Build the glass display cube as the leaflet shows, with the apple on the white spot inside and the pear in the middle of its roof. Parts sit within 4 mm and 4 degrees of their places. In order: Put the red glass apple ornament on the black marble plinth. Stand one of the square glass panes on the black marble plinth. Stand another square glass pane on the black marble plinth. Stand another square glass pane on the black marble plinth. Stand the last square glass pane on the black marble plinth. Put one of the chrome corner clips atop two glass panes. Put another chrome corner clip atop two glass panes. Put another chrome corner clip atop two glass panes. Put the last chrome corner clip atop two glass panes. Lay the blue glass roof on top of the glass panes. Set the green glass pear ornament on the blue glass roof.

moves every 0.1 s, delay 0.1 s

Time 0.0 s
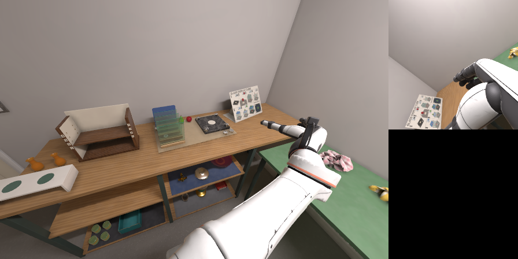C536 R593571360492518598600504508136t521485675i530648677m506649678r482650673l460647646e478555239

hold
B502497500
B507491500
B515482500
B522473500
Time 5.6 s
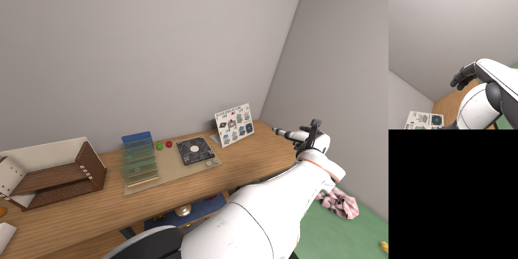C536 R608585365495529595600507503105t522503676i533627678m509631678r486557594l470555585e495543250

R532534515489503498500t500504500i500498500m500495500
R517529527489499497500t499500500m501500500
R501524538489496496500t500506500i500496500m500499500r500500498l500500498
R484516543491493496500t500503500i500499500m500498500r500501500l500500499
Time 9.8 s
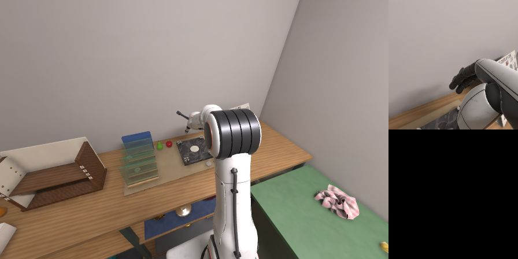C536 R494638449466586537547482586082t521515677i533618678m509618678r486557594l469555585e521542306

R501498498
hold
hold
R491506500499498498500
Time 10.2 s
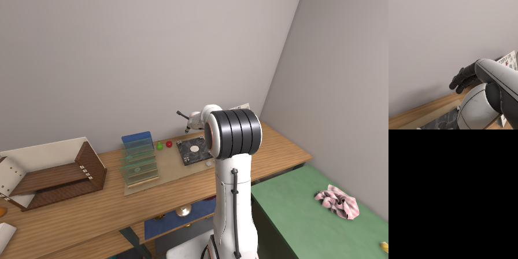C536 R494638449466586537547482586082t521515677i533618678m509618678r486557594l469555585e521541305

R480514500498496496500
R470521501498495495500
R463525501498493494500
R460527501497493493500
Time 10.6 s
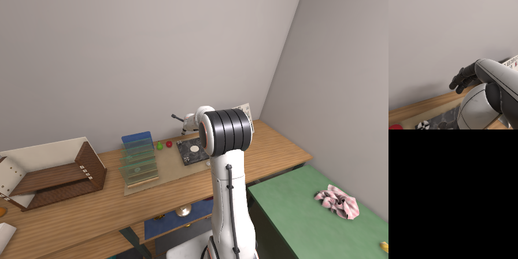C536 R487644449468589533542482589082t521515677i533618678m509618678r486557594l469555585e518544309

R459527501497493492500
R458528501498492492500
R460528502498493493500
R463527502498493494500
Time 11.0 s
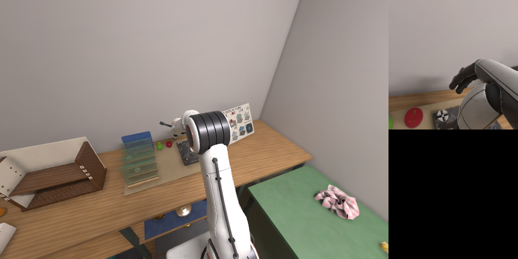C536 R467658450477594525528482594082t521515677i533618678m509618678r486557594l469555585e510550318

R468523502498494495500
R478520501499496497500
R488515502500498498500
R496508502
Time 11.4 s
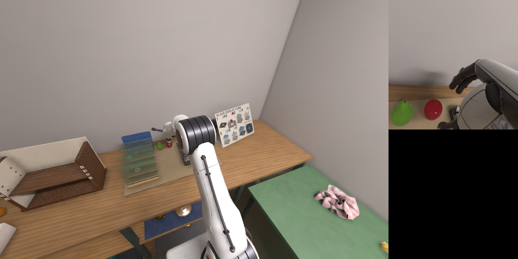C536 R456668450482596520520483597082t521515677i533618678m509618678r486557594l469555585e503558324

R499503500
hold
hold
R501499500
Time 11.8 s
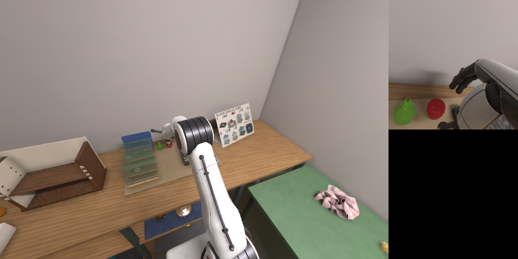C536 R454671451483596520519483597082t521515677i533618678m509618678r486557594l469555585e501559326

hold
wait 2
R496508502
R491517506
R489524507
